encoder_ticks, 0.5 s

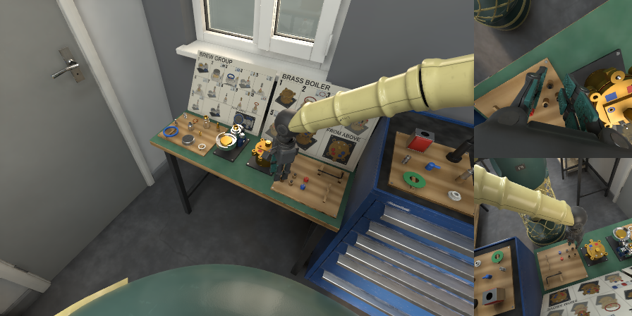R joints 111 3 49 98 111 50 -51, 663 145 809, 0 -1 -100, 75 66 -1, 33. Torso joints 624. Camera 120 37 1471, 60 31 -74, 46 -89 0
3317,2077,2604,3166,3314,2619,1462,33,624

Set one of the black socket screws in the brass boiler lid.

3302,2071,2595,3163,3300,2607,1472,18,624
